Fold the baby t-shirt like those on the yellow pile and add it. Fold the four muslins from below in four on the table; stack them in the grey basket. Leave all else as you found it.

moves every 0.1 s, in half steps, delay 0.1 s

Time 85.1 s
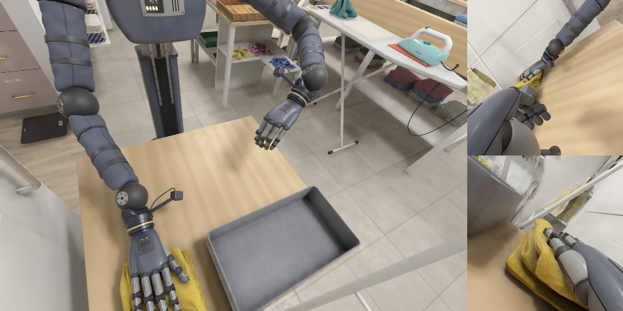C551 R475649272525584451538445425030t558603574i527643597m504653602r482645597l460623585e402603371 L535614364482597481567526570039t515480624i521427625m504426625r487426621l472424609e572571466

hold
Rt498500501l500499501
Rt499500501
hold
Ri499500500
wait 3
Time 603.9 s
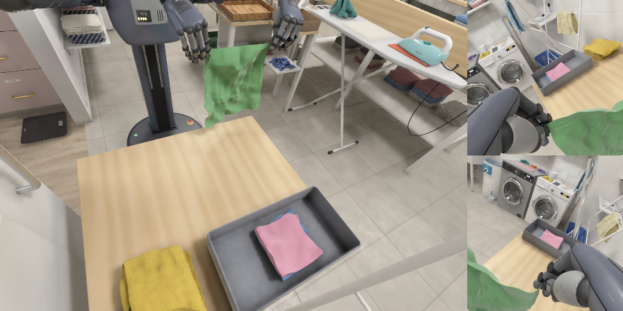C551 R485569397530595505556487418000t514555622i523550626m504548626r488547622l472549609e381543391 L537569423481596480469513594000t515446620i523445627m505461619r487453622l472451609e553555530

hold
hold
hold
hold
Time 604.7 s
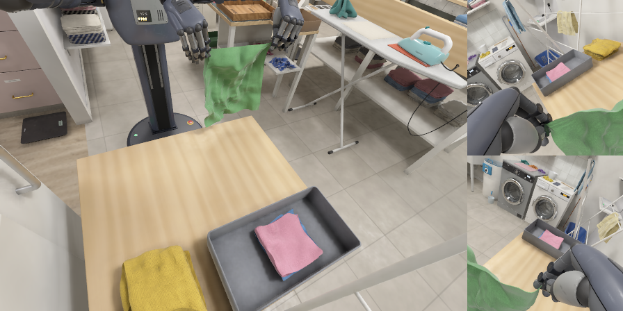C551 R485569397530595505556487418000t514555622i523550626m504548626r488547622l472549609e381543391 L537569423481596480469513594000t515446620i523445627m505461619r487453622l472451609e553555530

hold
hold
hold
hold
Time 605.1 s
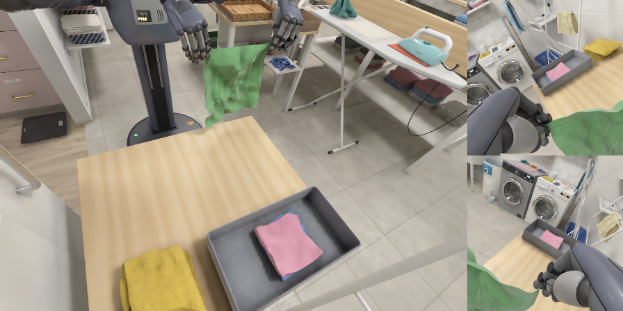C551 R485569397530595505556487418000t514555622i523550626m504548626r488547622l472549609e381543391 L537569423481596480469513594000t515446620i523445627m505461619r487453622l472451609e553555530

hold
hold
hold
hold
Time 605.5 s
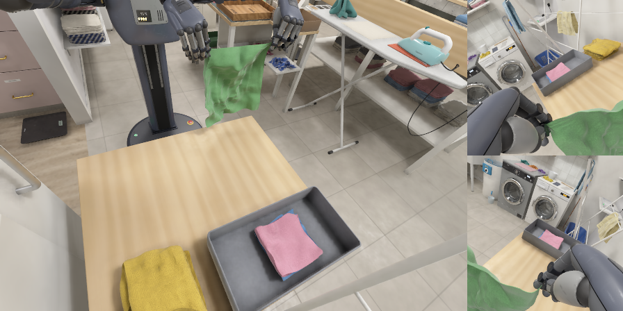C551 R485569397530595505556487418000t514555622i523550626m504548626r488547622l472549609e381543391 L537569423481596480469513594000t515446620i523445627m505461619r487453622l472451609e553555530

hold
hold
hold
hold
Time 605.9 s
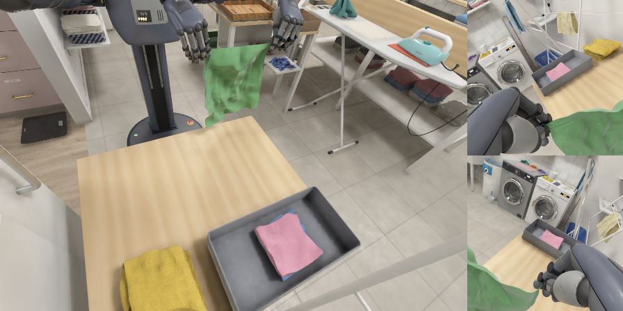C551 R485569397530595505556487418000t514555622i523550626m504548626r488547622l472549609e381543391 L537569423481596480469513594000t515446620i523445627m505461619r487453622l472451609e553555530

hold
hold
hold
hold
hold
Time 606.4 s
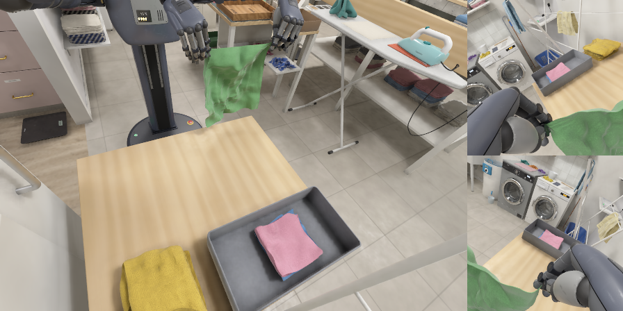C551 R485569397530595505556487418000t514555622i523550626m504548626r488547622l472549609e381543391 L537569423481596480469513594000t515446620i523445627m505461619r487453622l472451609e553555530

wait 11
B502500500
B511500500
B526500500
B541500500
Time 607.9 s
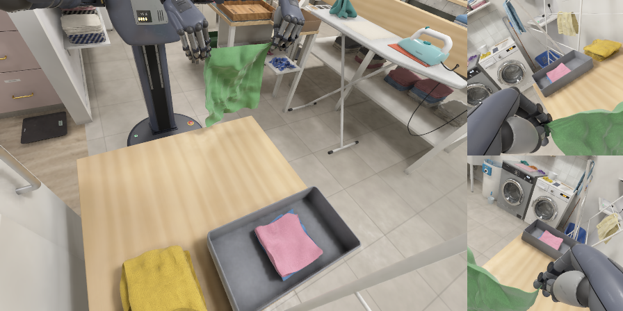C551 R486569397530595505556486418000t514555622i523550626m504548626r488547622l472549609e381543390 L537569422481596480469514594000t515446620i523445627m505461619r487453622l472451609e554555528

B551500499
B556500499
B555500499
B549500500
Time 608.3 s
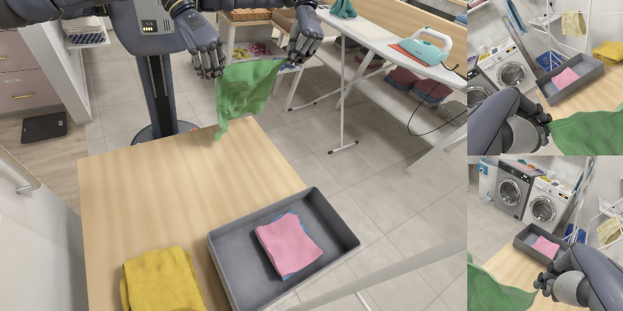C551 R497569374530595505555487418000t514555622i523550626m504548626r488547622l472549609e390543372 L548569400481596480469513594000t515446620i523445627m505461619r487453622l472451609e563555510

B537500500
B523500500
hold
R496494509
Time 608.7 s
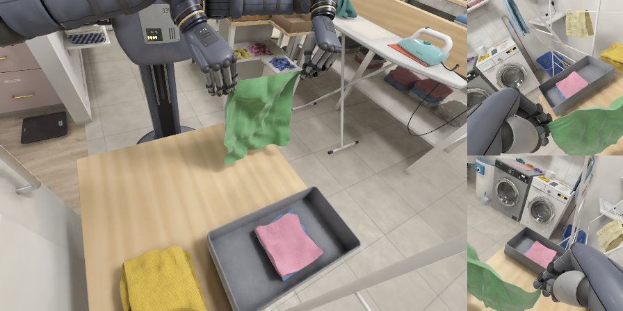C551 R503570361530595505556487418000t514555622i523550626m504548626r488547622l472549609e398543357 L555570387481596481469513594000t515446620i523445627m505461619r487453622l472451609e571555495

hold
hold
hold
hold
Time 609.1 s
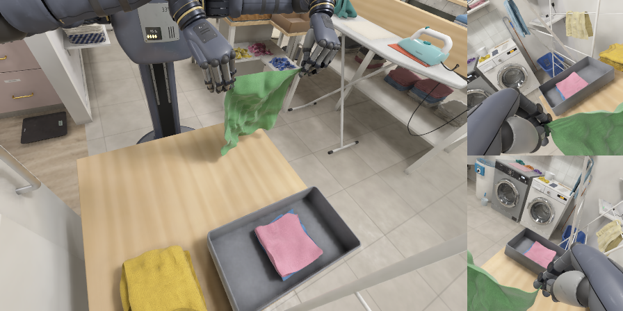C551 R502569363530595505555487418000t514555622i523550626m504548626r488547622l472549609e398543357 L554569388481596480469513594000t515446620i523445627m505461619r487453622l472451609e571555495

hold
hold
hold
hold
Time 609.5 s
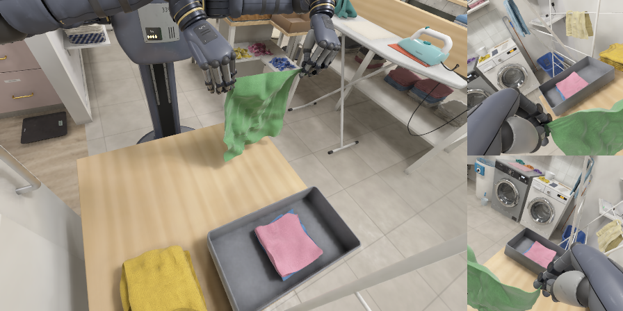C551 R502569363530595505555487418000t514555622i523550626m504548626r488547622l472549609e398543357 L554569388481596480469513594000t515446620i523445627m505461619r487453622l472451609e571555495

hold
hold
hold
hold
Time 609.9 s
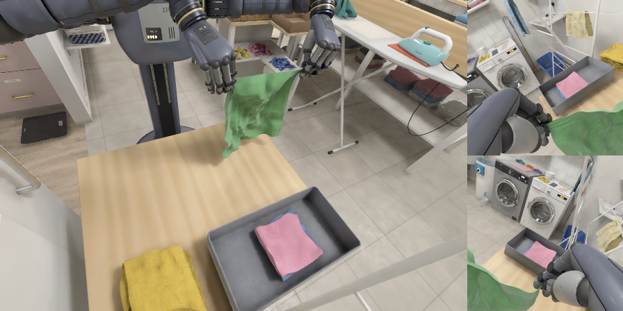C551 R502569362530595505555487418000t514555622i523550626m504548626r488547622l472549609e398543357 L554569388481596480469513594000t515446620i523445627m505461619r487453622l472451609e571555495

R494500511502500502500 L497500513502500500500
R486502523503498504500 L491502526504500501500
R481504537503498505500 L486504542507502503500
R476508544506496507500 L483508548509504504500
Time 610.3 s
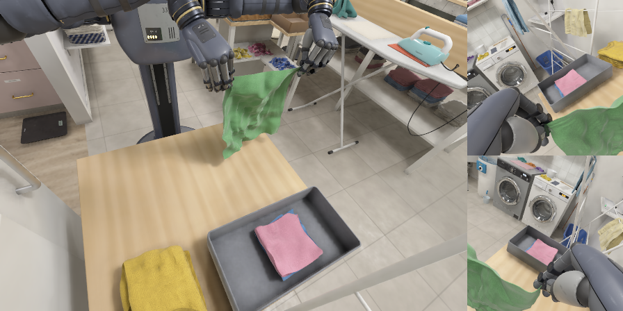C551 R501569366529596507556489418000t514555622i523550626m504548626r488547622l472549609e397543357 L553570392480596482469511594000t515446620i523445627m505461619r487453622l472451609e570555496

R477516546508496509500 L481514549511504504500
R480524541510496510500 L480522543513502503500
R485534534512496510500 L483534534515502503500
R489542525512496510500 L488542523515504503500
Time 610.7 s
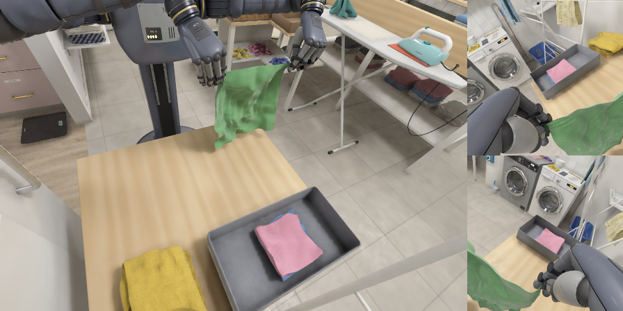C551 R496573375522597513559497419000t514555622i523550626m504548626r488547622l472549609e397543357 L549573402478597490471503596000t515446620i523445627m505461619r487453622l472451609e570556503

R498544502509498506500e499518496 L500544502511504504500
R510542480507498505500 L510542480507502503500
R518538459 L518538459506502501500
R523536452503498504500 L523536452
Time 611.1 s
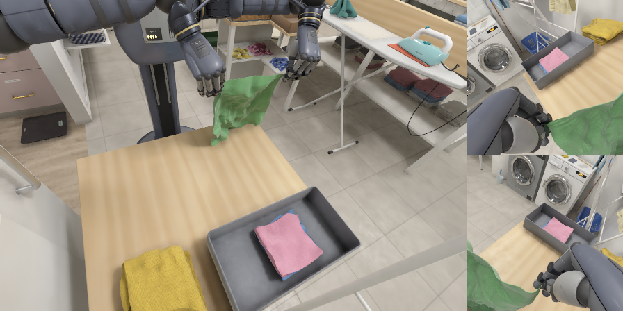C551 R496582375518596520561505421000t514555622i523550626m504548626r488547622l472549609e397547356 L549582401475597498473495596000t515446620i523445627m505461619r487453622l472451609e570558502

R522536450503498504500 L523536452504500501500
R521534455504500501500 L522534457504500501500e504496458
R522532459504500501500 L520532457504500501500e503496456
R520532459505498503500 L520530457504502501500e502496459
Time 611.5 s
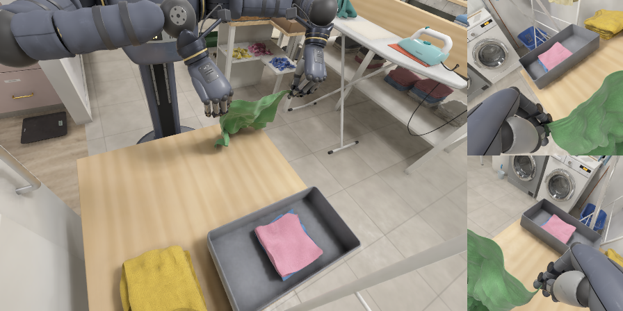C551 R501590365516596523561509421000t514555622i523550626m504548626r488547622l472549609e399553355 L554590391474597502474491596000t515446620i523445627m505461619r487453622l472451609e571558493

R522532457503498504500 L522532457504502501500e501504455
R521532455503500504500 L521530455504500501500e499504457
R522530457502500502500 L520532457504500501500e499506453
R520532459502500502500 L520532459504500499500
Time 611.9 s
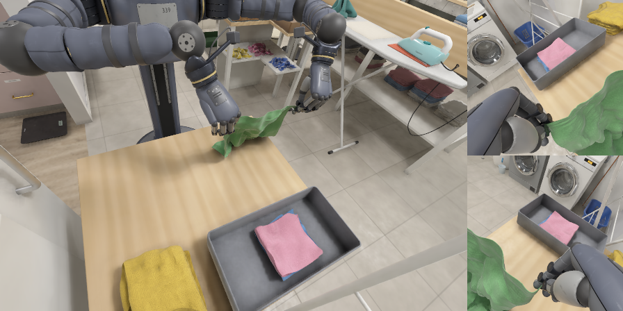C551 R506597355512596526562513422000t514555622i523550626m504548626r488547622l472549609e403557355 L559597382473596506475487596000t515446620i523445627m505461619r487453622l472451609e571558483

R518534459502500502500 L520536459
R519536461502500502500 L518536459502502500500
R521538461502500502500 L519536461502502502500
R521538461 L519536461502500502500
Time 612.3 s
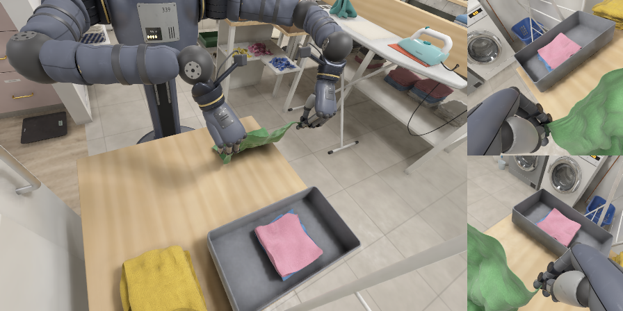C551 R510604347511595528562515423000t514555622i523550626m504548626r488547622l472549609e407561356 L563605373473596509476485596000t515446620i523445627m505461619r487453622l472451609e571560474

R519540461502500500500 L519538463
R517538464 L517540464502500500500
R515540464500500500500e522514508 L515542466
R516540468 L515540466e488510464
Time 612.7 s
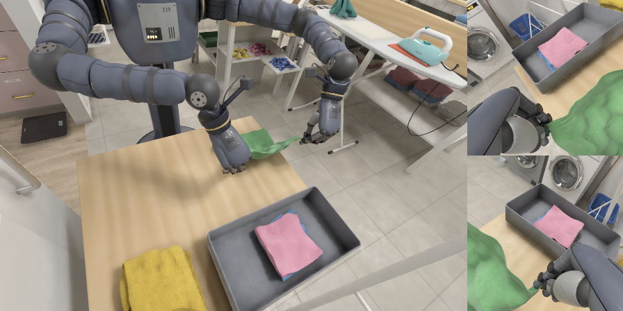C551 R514613339511595529562517423000t514555622i523550626m504548626r488547622l472549609e413567358 L567613365472595510476483596000t515446620i523445627m505461619r487453622l472451609e569564465

R513532475 L513532475
R509522484 L509520484
R502512491 L503512493
hold
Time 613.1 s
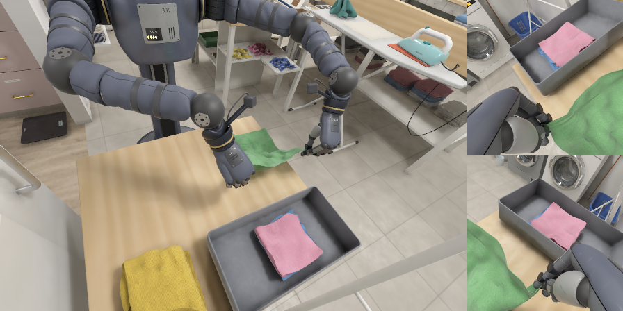C551 R516620334510595529562517424000t514555622i523550626m504548626r488547622l472549609e417569359 L569620361472595510476482596000t515446620i523445627m505461619r487453622l472451609e567566458

hold
hold
R500500500500504502500 L500502500
R500502498500510502500 L502502498498500498500
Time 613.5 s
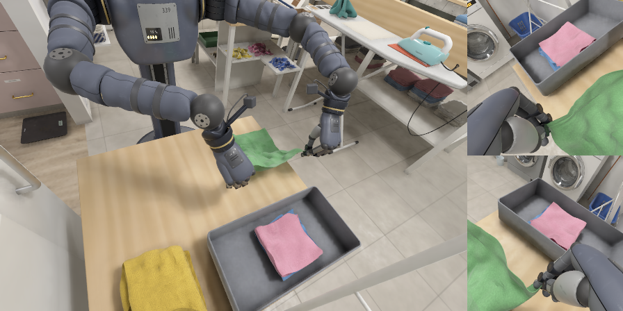C551 R516620334511595529562516423000t514555622i523550626m504548626r488547622l472549609e418569359 L569620360472595510476483596000t515446620i523445627m505461619r487453622l472451609e566566458

R499504496500518502500 L501504496
R499504494501524504500 L503506495
R500504492501526504500 L503506493
R500506492499526504500 L503506493498500500500
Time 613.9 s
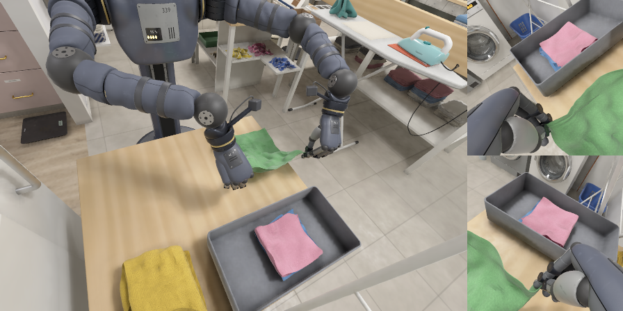C551 R516620333512595528550518415000t514555622i523550626m504548626r488547622l472549609e419569360 L570621359473596509476484596000t515446620i523445627m505461619r487453622l472451609e566567457

R499508494499526506500 L503506495
R499506494501526506500 L503504495
R499506494501526504500 L503504495
R501506494501526504500 L503506495498498498500
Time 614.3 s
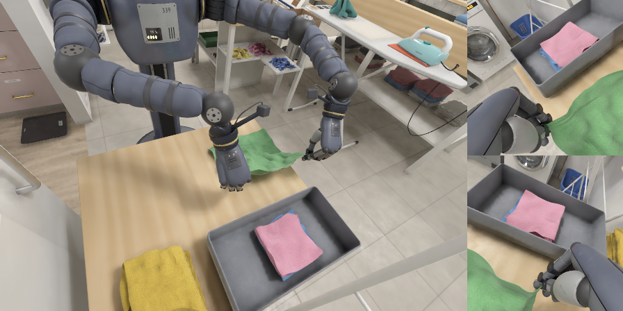C551 R516622331514596526532520407000t514555622i523550626m504548626r488547622l472549609e422568361 L571622358473596508476485596000t515446620i523445627m505461619r487453622l472451609e566568456

R501506494501524504500 L503506495
R499506494499526504500 L503506495
R499506494499526504500 L503506495
R498506492501524504500 L503506495498500500500
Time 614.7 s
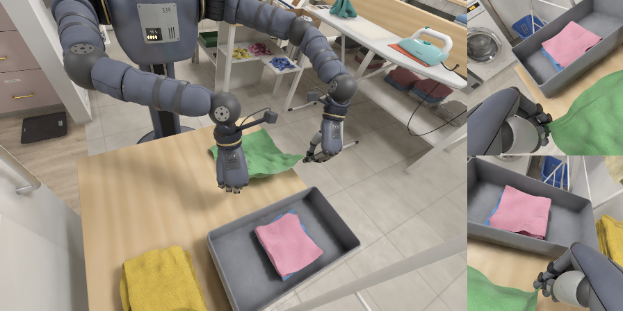C551 R516623330516596522513520403000t514555622i523550626m504548626r488547622l472549609e426568363 L572623357473596507475486596000t515446620i523445627m505461619r487453622l472451609e566568456

R501504496501520504500 L503504495
R502502498500514502500 L501504496
R500500500
R498500498500502500500 L500500500
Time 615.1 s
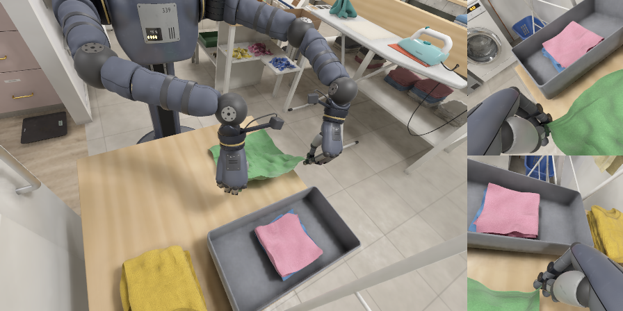C551 R517624329517596521501521402000t514555622i523550626m504548626r488547622l472549609e430568365 L572624356473596506475487596000t515446620i523445627m505461619r487453622l472451609e565569455

hold
hold
hold
R504500501 L502498502
R506498501498500500500 L506498501
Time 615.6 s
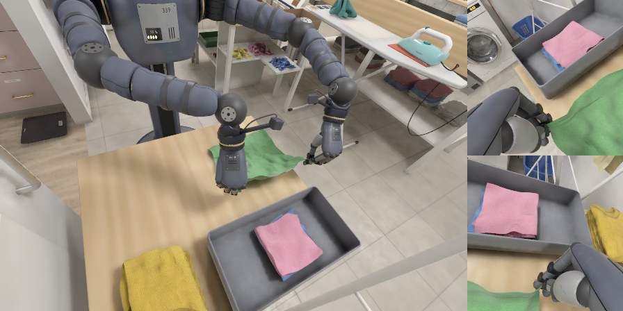C551 R517624328517596521500521402000t514555622i523550626m504548626r488547622l472549609e430568365 L572624356473596506475487596000t515446620i523445627m505461619r487453622l472451609e565569455

R511496502498502498500 L510496500498500498500
R515496501495502497500e511492506 L514496499
R516496501 L516496501
R515496501495500497500 L515496501498498500500
